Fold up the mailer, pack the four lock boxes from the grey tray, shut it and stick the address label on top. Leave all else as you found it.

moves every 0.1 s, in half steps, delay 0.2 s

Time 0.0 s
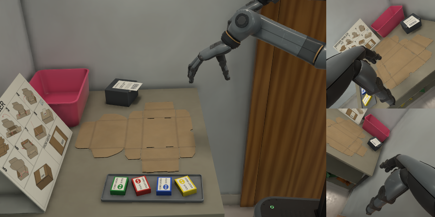C530 R583628623501600499401501512096t517487622i529606624m506607625r482607621e696583617 L536636530500600499599500489096t517513622i529394623m506393625r482393621e633603479

hold
B496500500
B486500500
B473500500
B460500500
B450500500
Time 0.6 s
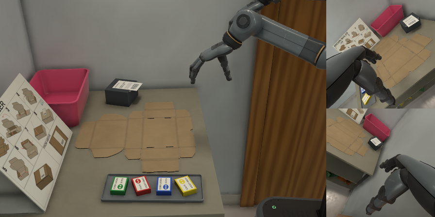C530 R587629623501600499401501512096t517487622i529606623m506607625r482607621e701583616 L540637530501600499599499488096t517513622i529394623m506393625r482393621e639603478

B443500500
B439500500
B439500500
B442500501
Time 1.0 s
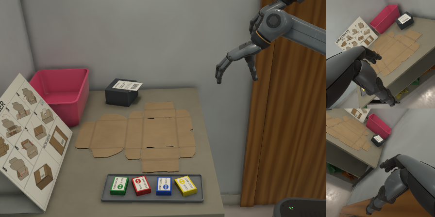C530 R613628620501600499401501512096t517487622i529606623m506607625r482607621e725583613 L566636527500600499599500488096t517513622i529394623m506393625r482393621e663603476

B447500501
B456500500
B467500500
B480500500
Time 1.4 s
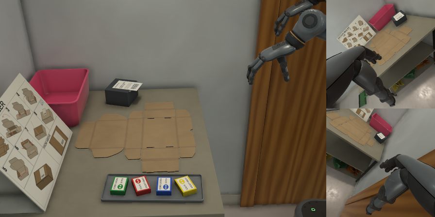C530 R634628617500600499401500512096t517487622i529606623m506607625r482607621e744583611 L587635524500600499599500489096t517513622i529394623m506393625r482393621e681603474

B493500501
B501500507
B502500517
B502500529
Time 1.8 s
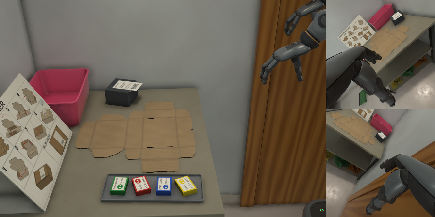C530 R641628616500600499401500511096t517487622i529606623m506607625r482607621e753583610 L594635523500600499599500489096t517513622i529394623m506393625r482393621e691603472

R503498497 L505498496 B502500540
B503500549
B503500557
B504500564
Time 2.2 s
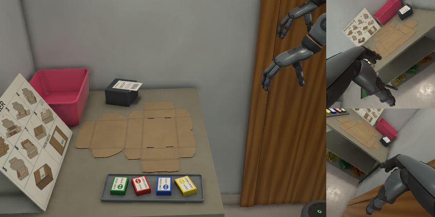C530 R632629609501600499400501502096t517487622i529606623m506607625r482607621e746583613 L595636512500600499600500498096t517513622i529394623m506393625r482393621e695603471

L496502499 B504500570
R497500499 B504500575
B504500578
B505500580
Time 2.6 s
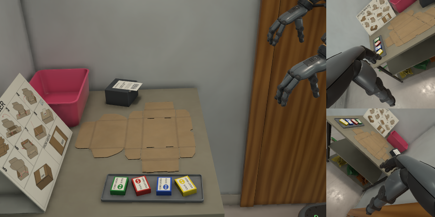C530 R616629589501600500402501480096t517487622i529606623m506607625r482607621e725584618 L601636486501600499598499521096t517513622i529394623m506393625r482393621e710603468

B505500580
B505500579
B505500577
B504500572
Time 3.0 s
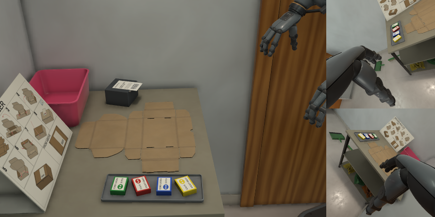C530 R606628567501600500409501460096t517487622i529606623m506607625r482607621e708584619 L613636463501600500591500541096t517513622i529394623m506393625r482393621e720603468

B504500566
B504500559
B503500552
B502500542
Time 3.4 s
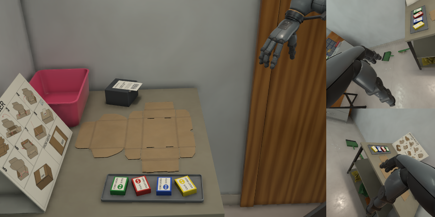C530 R600628541501600500420501440096t517487622i529606623m506607625r482607621e685584615 L630636442501600500580500561096t517513622i529394623m506393625r482393621e735603472

R499500503 B502500532
R501500504 B502500521
L499500503 B501500511
R501500502 B504500502
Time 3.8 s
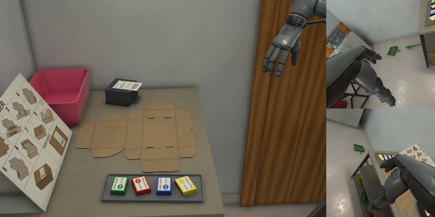C530 R599628529501600500427501432096t517487622i529606623m506607625r482607621e676584611 L640636433501600500573500569096t517513622i529394623m506393625r482393621e741603475

B514500499
L497500499 B528500499
B540500499
B550500500
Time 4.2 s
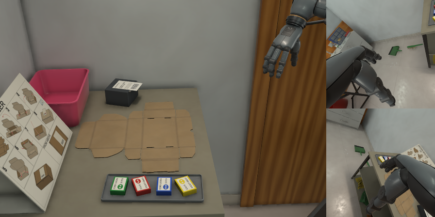C530 R597628527500600500427500431096t517487622i529606623m506607625r482607621e674583610 L638635432500600499573500569096t517513622i529394623m506393625r482393621e740603473

B557500500
L497502497 B561500501
B561500500
B557500500
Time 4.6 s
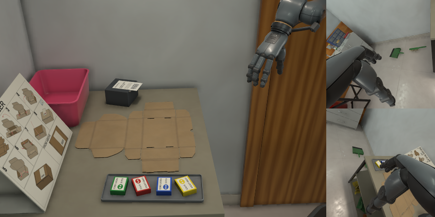C530 R577629508501600500427501432096t517487622i529606623m506607625r482607621e654583591 L617636413501600500573499569096t517513622i529394623m506393625r482393621e719603454

B550500500
B540500500
B528500500
B514500500
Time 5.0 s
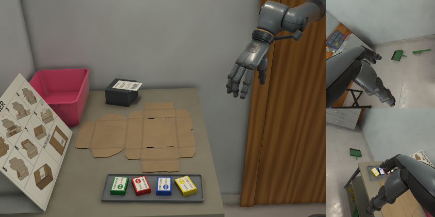C530 R560629493501600500427501432096t517487622i529606623m506607625r482607621e638583576 L601636397501600500573499569096t517513622i529394623m506393625r482393621e703603439

B504500497
B500500490
B500500480
R498500501 L498500501 B501500470
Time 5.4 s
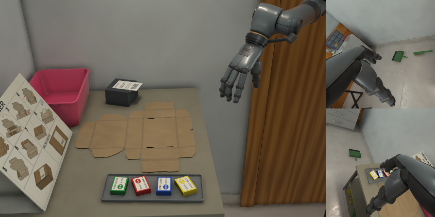C530 R558629491501600500427501432096t517487622i529606623m506607625r482607621e635583573 L598636395501600500573499568096t517513622i529394623m506393625r482393621e700603437

B502500461
B502500453
L498500501 B503500446
R504500505 L501498504 B503500440
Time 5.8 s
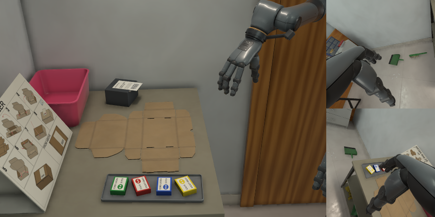C530 R558629503501600500420501441096t517487622i529606623m506607625r482607621e644583576 L587636403501600500580499560096t517513622i529394623m506393625r482393621e693603433

B503500435
B503500429
B504500425
L498500501 B504500421
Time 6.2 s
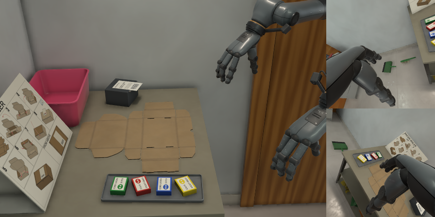C530 R560629521501600500411501455096t517487622i529606623m506607625r482607621e655583578 L572636418501600500589500546096t517513622i529394623m506393625r482393621e683603429

B504500419
B504500417
B504500418
B504500419
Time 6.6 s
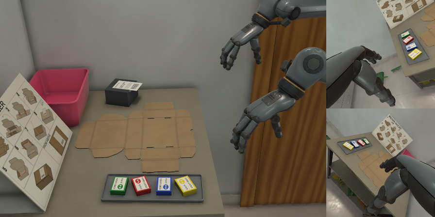C530 R569629548501600500402501480096t517487622i529606623m506607625r482607621e678583577 L553636445501600499598499520096t517513622i529394623m506393625r482393621e661603426

R500498500 B504500421
B503500424
B503500429
B503500435
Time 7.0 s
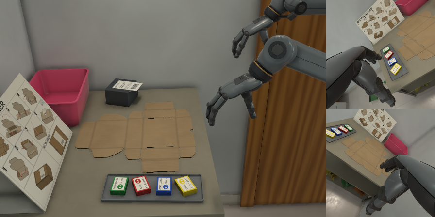C530 R581628566501600499400501501096t517487622i529606623m506607625r482607621e691583573 L543636469500600499600500499096t517513622i529394623m506393625r482393621e647603428

B503500441
R499500498 L499500498 B503500448
B502500456
B502500465
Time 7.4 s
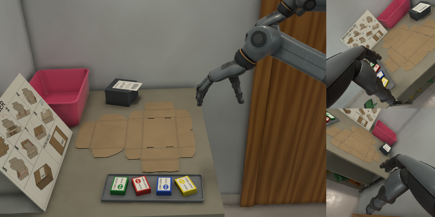C530 R595628581501600499402501520096t517487622i529606623m506607625r482607621e705583565 L540636493500600499598500480096t517513622i529394623m506393625r482393621e633603432

B501500474
L501500497 B501500483
R497500499 L501500496 B501500492
hold
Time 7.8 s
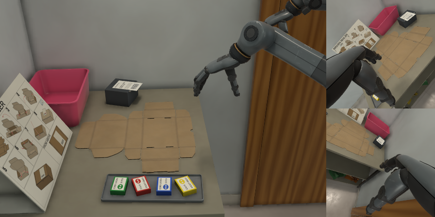C530 R603628587500600499405501530096t517487622i529606623m506607625r482607621e713583559 L539636505500600499595500470096t517513622i529394623m506393625r482393621e625603436

hold
hold
hold
hold
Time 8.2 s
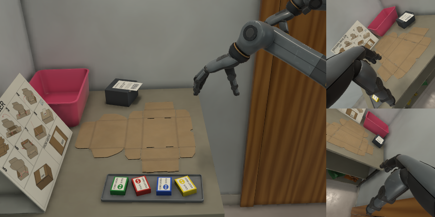C530 R603629587501600499405501531096t517487622i529606623m506607625r482607621e712583559 L539636505500600499595500470096t517513622i529394623m506393625r482393621e625603436

R472484498 L472470498e461498498
R442470498 L442442498e432496505
R426464499 L427432501e423492514
R431466501 L431438501e426488511
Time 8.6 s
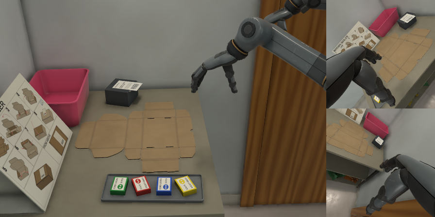C530 R598625587500600499405500530096t517487622i529606623m506607625r482607621e706588563 L534629505500600499595500470096t517513622i529394623m506393625r482393621e618603436

R458478501 L460460500e451490505
L489484499
hold
L506496498
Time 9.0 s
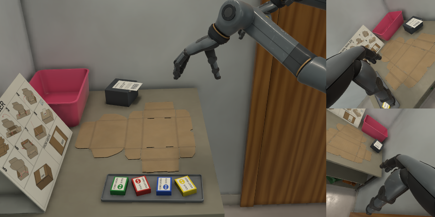C530 R587621587501600499405501530096t517487622i529606623m506607625r482607621e697593568 L523621505501600499595499470096t517513622i529394623m506393625r482393621e607601438

hold
hold
R494502502 L494504502
R496502501 L496502501
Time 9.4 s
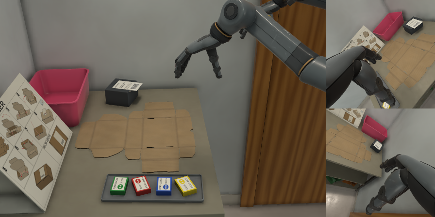C530 R588621587501600499405501530096t517487622i529606623m506607625r482607621e697593568 L524620505500600499595500470096t517513622i529394623m506393625r482393621e607601438

L500500500
hold
hold
hold
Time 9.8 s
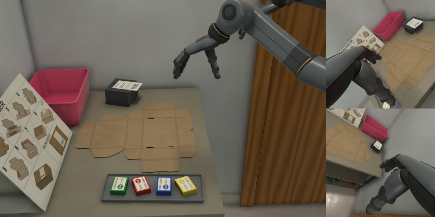C530 R588621587501600499405501530096t517487622i529606623m506607625r482607621e696593568 L524621505500600499595500470096t517513622i529394623m506393625r482393621e607601438

R498502501 L498502501
R498508501e500506500 L500508500e500506500
R500516500e500516500 L500516500e500516500
R502524499e500528500 L502526499e500528500
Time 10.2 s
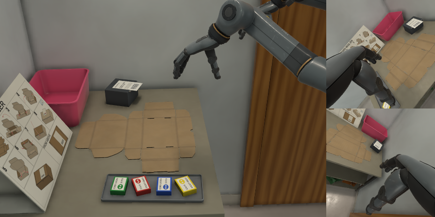C530 R587622587501600499405501530096t517487622i529606623m506607625r482607621e696594568 L524622505500600499595500470096t517513622i529394623m506393625r482393621e607602438

R500534500e500536500 L500534500e498536501
R500542500e500540500 L500542500e500540500
R500550500e501540497 L498550501e502542499
R500552500e503540497 L500552500e504542499
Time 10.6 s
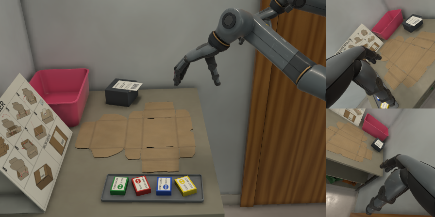C530 R588628587500600499405501530096t517487622i529606623m506607625r482607621e696599568 L524628505500600499595500470096t517513622i529394623m506393625r482393621e607607438

R500546500e501540497 L502544499e502540499
R500538500e500540500 L500536500e500540500
R500536500e500540500 L500536500e498540501
R500540500e500540500 L500540500e500540500
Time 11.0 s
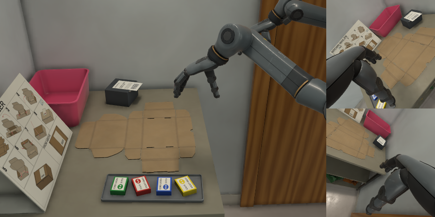C530 R588639587501600499405501530096t517487622i529606623m506607625r482607621e696610567 L524639505500600499595500470096t517513622i529394623m506393625r482393621e608618438

R500540500e500540500 L500540500e500540500
R500540500e500540500 L500540500e500540500
R500538500e500540500 L500538500e500540500
R500538500e500540500 L500538500e498540501
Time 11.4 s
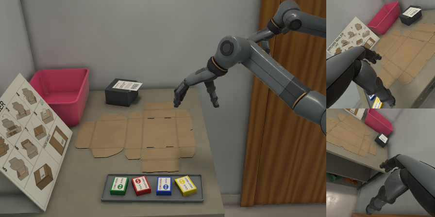C530 R588648587501600499405501530096t517487622i529606623m506607625r482607621e696619567 L524648505500600499595500470096t517513622i529394623m506393625r482393621e608626438

R500540500e500540500 L500540500e500540500
R500540500e500540500 L500540500e500540500
R500540500e500540500 L500540500e500540500
R500538500e500540500 L500538500e500540500
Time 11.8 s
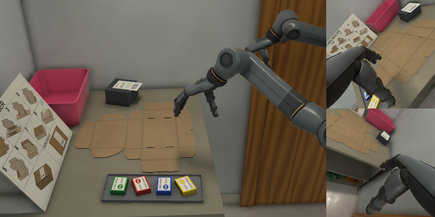C530 R588656587501600499405501530096t517487622i529606623m506607625r482607621e696625567 L524656505500600499595500470096t517513622i529394623m506393625r482393621e608633438

R500538500e500540500 L500538500e500540500
R500538500e500540500 L500540500e500540500
R500540500e501540502 L500540500e500540500
R500540500e500540500 L500540500e500540500
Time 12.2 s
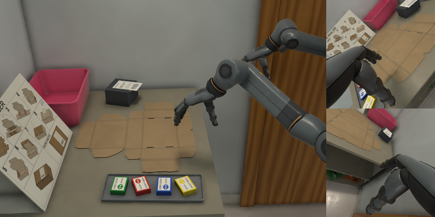C530 R588664587501600499405501530096t517487622i529606623m506607625r482607621e696634567 L524664505500600499595500470096t517513622i529394623m506393625r482393621e608642438

R502540499e502540499 L500538500e500540500
R502540499e502540499 L500540500e500540500
R500538500e501540502 L500538500e500540500
R500536500e499540503 L500536500e498540501
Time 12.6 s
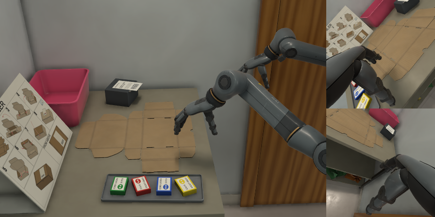C530 R588673587501600499405501530096t517487622i529606623m506607625r482607621e697643567 L524673505500600499595500470096t517513622i529394623m506393625r482393621e608651438

R500532500e499542503 L500530500e496540501
R500524500e497536503 L500524500e496536501
R500514500e498522501 L499514498e498520501
hold
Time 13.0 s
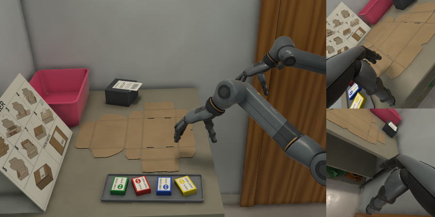C530 R588681587501600499405501530096t517487622i529606623m506607625r482607621e696653568 L524681505500600499595500470096t517513622i529394623m506393625r482393621e607661438

L502502499
hold
hold
hold
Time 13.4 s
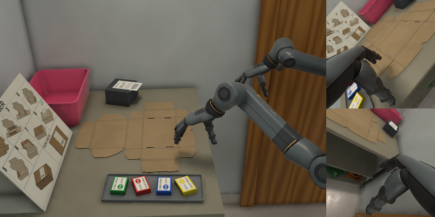C530 R588682587501600499405501530096t517487622i529606623m506607625r482607621e696654568 L524682505500600499595500470096t517513622i529394623m506393625r482393621e607662438

Lt501500500i500499500
Lt524485503i501493497m500495499r500499500
Lt552456495i502478488m500484496r499490496
Lt559426476i504469479m500468489r498480491
Lt533410457i503470477m500466484r497475486
Lt494421455i502484485m500471481r497474482
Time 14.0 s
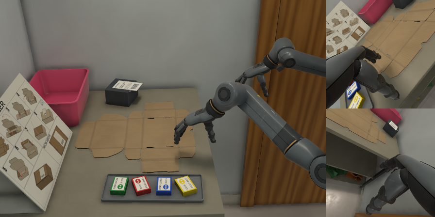C530 R588682587501600499405501530096t517487622i529606623m506607625r482607621e696654568 L524682505500600499595500470096t540500624i530387621m506388624r482391620e607662438

Lt478451471m500486489
Li500496496m500493493r499490491
Lt490494498m500497497r500496495
Rt501501500i500501500 Lt495498499
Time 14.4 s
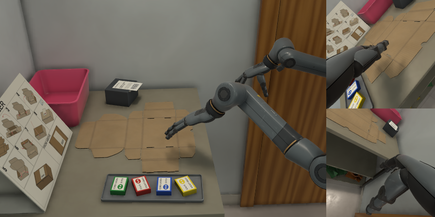C530 R588682587501600499405501530096t517487622i529606623m506607625r482607621e696654568 L524682505500600499595500470031t569404576i533362602m506350605r479360602e607662438

Rt524515503i501507497m500505499r500501500 Li500497496
Rt552544495i502522488m500516496r499510496 Lt499499500i501496495r500499499
Rt559573476i504531479m500532489r498520491 Li500497497
Rt533590457i503530477m500534484r497525486
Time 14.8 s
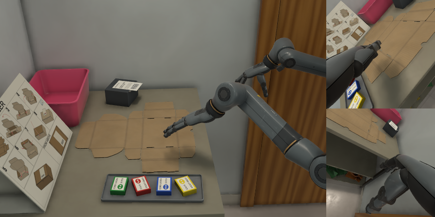C530 R588682587501600499405501530096t529494624i529609622m506609624r482608621e696654568 L524682505500600499595500470027t558397574i533359599m506347602r478356597e607662438

Rt494579455i502516485m500529482r497526482 Li500498497
Rm500514489 Li500500499
Rt479521488i500504496m500508492r499510491 Li500501501
Rt491506498r499505495
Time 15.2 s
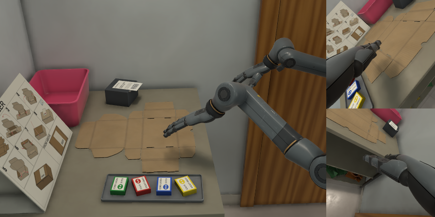C530 R588682587501600499405501530036t574591580i533638602m506649606r479637605e696654568 L524682505500600499595500470029t558397574i533356595m506347602r478356597e607662438

R489502493501498502500t495503500 L491502499500504500500
R458508474501492504500i500503496r500501498 L467510494503518503500
R427514456500488506500t498501500i501504495 L443516487506530504500
R414516448500486506500i500503497 L434520484506534506500
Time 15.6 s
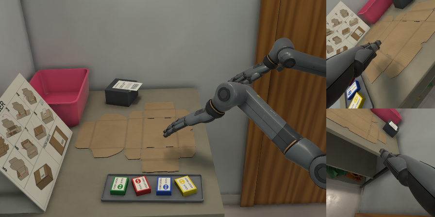C530 R587682586500600499405500530028t560602574i533641599m506653602r478644597e696654568 L523682505500600499595500469028t558397574i533357596m506347602r478356597e607662438

R413516446501484508500i500503496 L432518484507536508500
R416516447501484508500i500502497 L436518485507536508500
R418516449501486508500i500500499 L436516485506536506500
R418516447501486508500t501500500i500499501 L434518484506536506500
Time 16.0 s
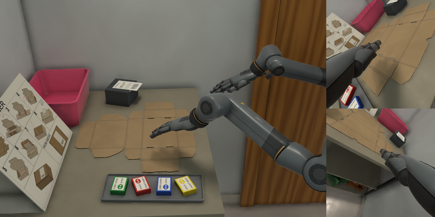C530 R569685576495600500402496520029t558603574i533643596m506653601r478644597e682660570 L510686502496600503584505447028t558397574i533357597m506347602r478356597e599658432

R416518447501484508500 L431518482509534508500
R416516447501484508500 L432518484509534508500
R418516449501486508500t497501500 L436518485506534506500
R418516449501486510500 L442520489506534506500
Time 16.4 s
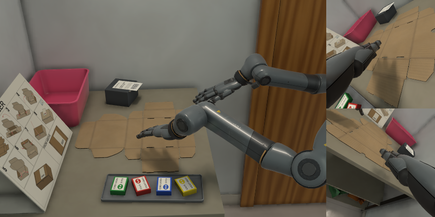C530 R551689565490600500401490508029t560603574i533643596m506653601r478644597e666663570 L496690499493599510567512426028t558397574i533357597m506347602r478356597e588652428

R417518451501484510500 L447532498506530506500
R421520452501484508500t501500500e432490511 L456554514504518505500
R430532459500488506500t501500500e438486518 L470570524
R448558477499494504500 L485560519
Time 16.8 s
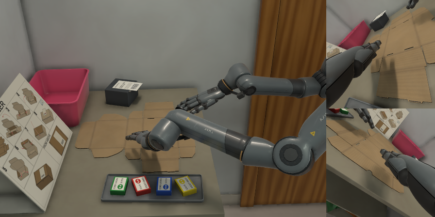C530 R533693553484599499401484497028t557603574i533643596m506653601r478644597e651663568 L482695497492598516546518413028t558397574i533357597m506347602r478356597e575643431

R467572490t501500500e471492501 L494544508
R486560494e485492511 L500536500
R496544501499500503500 L500530500
R501538502t497501500 L502520499
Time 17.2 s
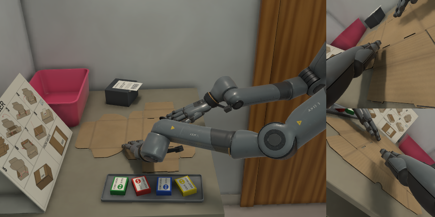C530 R520705547482598499402482491029t559603574i533643596m506653601r478644597e639660571 L478709501492598517544519412028t558397574i533357597m506346601r478356597e570640443

R499534503 Li500501501
R499524503m500499501r500500501 L502514499
Rt501500500 Lm500504505
R501516502t501500500i500498503m500497504 Li500502502r500501501
